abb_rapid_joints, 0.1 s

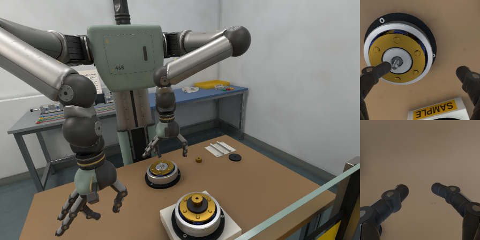R joints 102 27 -127 91 -58 10 -118, 562 -187 116, 0 0 -100, 4 -100 0, 29, tips 0 -24 145, 23 100 131, 0 23 146, -23 102 129. L joints 91 20 -113 124 -70 -13 78, 353 65 101, 1 0 -100, 41 91 0, 86, tips 0 58 145, 23 -102 130, 0 -45 146, -23 -102 130. Torso joints 854. Base. Camera 981 -124 494, -87 33 -36, 38 92 -6
T_ROB_R: MoveAbsJ [101.8,26.9,-126.5,91.3,-58.3,9.5,-118.3], vmax, fine, tool0;
T_ROB_R: g_MoveTo 29.1;
T_ROB_R: Set_thumb [0.0,-24.1,144.8];
T_ROB_R: Set_index [23.0,100.2,131.4];
T_ROB_R: Set_middle [0.0,22.7,146.3];
T_ROB_R: Set_ring [-23.0,102.2,129.2];
T_ROB_L: MoveAbsJ [90.7,19.7,-113.1,124.1,-70.3,-13.0,78.2], vmax, fine, tool0;
T_ROB_L: g_MoveTo 85.7;
T_ROB_L: Set_thumb [0.0,58.1,145.4];
T_ROB_L: Set_index [23.0,-102.2,129.6];
T_ROB_L: Set_middle [0.0,-45.4,146.3];
T_ROB_L: Set_ring [-23.0,-102.1,129.7];
Set_torso [853.8];
Set_base [0.0,0.0,0.0];

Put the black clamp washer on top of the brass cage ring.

T_ROB_R: MoveAbsJ [101.9,26.9,-126.5,91.3,-58.3,9.5,-118.3], vmax, fine, tool0;
T_ROB_R: g_MoveTo 29.3;
T_ROB_R: Set_thumb [0.0,-23.6,144.8];
T_ROB_R: Set_index [23.0,102.5,129.2];
T_ROB_R: Set_middle [0.0,22.5,146.3];
T_ROB_R: Set_ring [-23.0,101.7,129.6];
T_ROB_L: MoveAbsJ [92.4,31.3,-116.0,128.7,-68.9,-14.4,75.2], vmax, fine, tool0;
T_ROB_L: g_MoveTo 76.4;
T_ROB_L: Set_thumb [0.0,51.1,144.4];
T_ROB_L: Set_index [23.0,-102.6,129.1];
T_ROB_L: Set_middle [0.0,-41.5,147.2];
T_ROB_L: Set_ring [-23.0,-102.8,129.2];
Set_base [-0.1,0.1,0.0];
